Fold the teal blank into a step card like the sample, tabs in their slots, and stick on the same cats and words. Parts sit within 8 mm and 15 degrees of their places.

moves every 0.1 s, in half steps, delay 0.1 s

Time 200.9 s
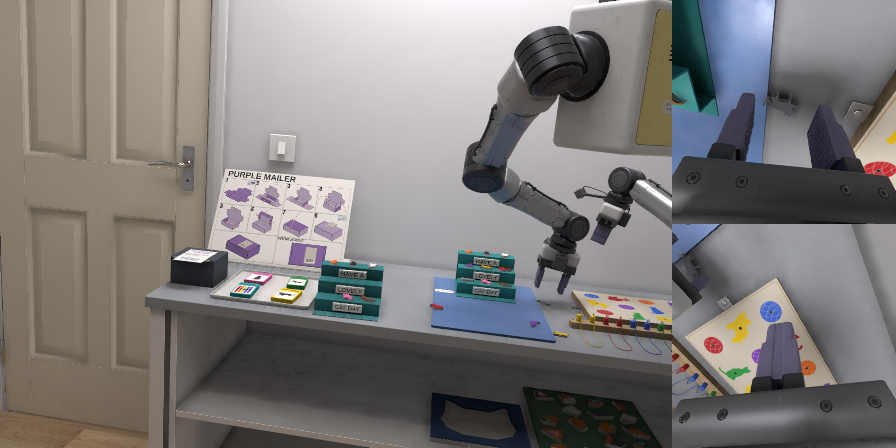C511 R690585663476596513550501586000e734566587 L653616643483598504596517479051e593534613

hold
L500506500500502500497
L498518498498508498496
L495528495499510496500
L492534497499510496500
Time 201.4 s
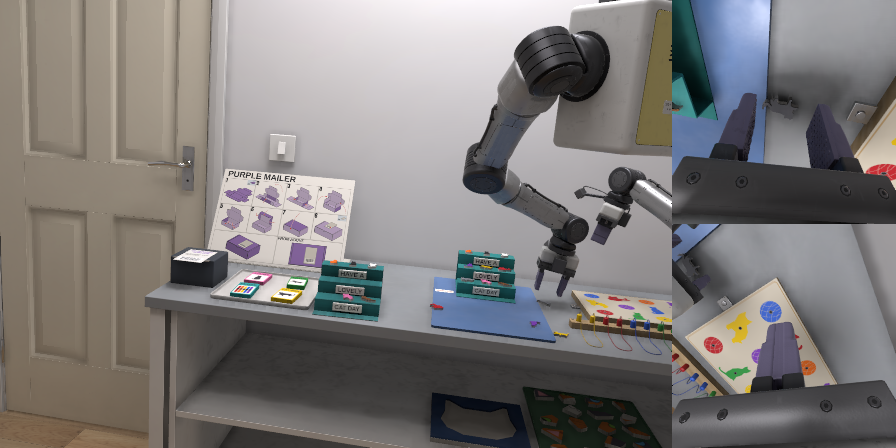C511 R690585663476596513550501586000e734566587 L652620643485599504595516474047e593536612

L494530499500508498497
L498522500e504520484
L500514500500502500497e502520484
L498508500
L498502500500500500497
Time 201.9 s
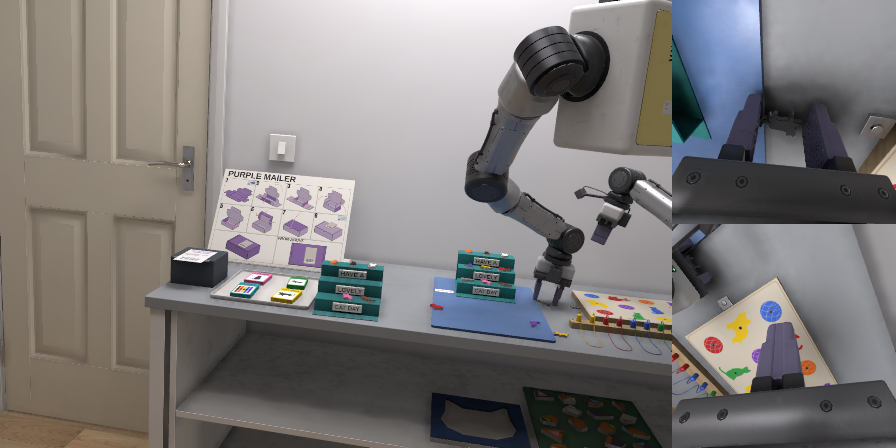C511 R690586663476596513550501586000e734566587 L651625643485599504594515470041e594539609

hold
L500500500500500500497
hold
hold
L500500500500500500496
L500500500500500500509
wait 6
L502484500
